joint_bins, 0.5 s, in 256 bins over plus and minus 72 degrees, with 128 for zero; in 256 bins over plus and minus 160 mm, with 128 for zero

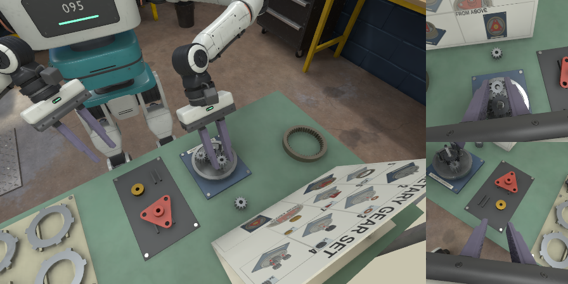R joints 61 30 -53 126 -124 101 44, 448 -56 119, 43 27 -86, 54 -84 0, 40. L joints 93 45 -96 104 -117 75 71, 578 216 78, 48 6 -87, 13 -99 0, 32. Torso joints 355. Camera 863 72 591, -55 23 -81, 41 91 -2

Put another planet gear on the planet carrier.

128 128 128 128 128 128 128 80 124 127 126 127 124 124 130 0 129
